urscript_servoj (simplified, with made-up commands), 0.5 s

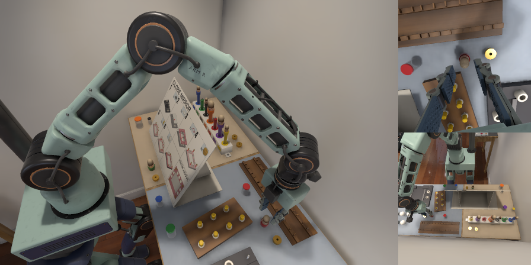R joints 5 44 -26 91 23 50 -48, 531 -211 91, 0 1 -100, 14 -99 -1, 39. Torso joints 340. Base. Camera 226 -401 714, 26 67 -70, 93 -37 0
servoj([0.0921, 0.7623, -0.4455, 1.5969, 0.4082, 0.8746, -0.8368])
rq_move(184)
set_torso([0.340])
set_base([0.000, 0.000, 0.0000])

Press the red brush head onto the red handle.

servoj([0.1072, 0.8342, -0.4114, 1.6126, 0.4309, 0.7773, -0.8486])
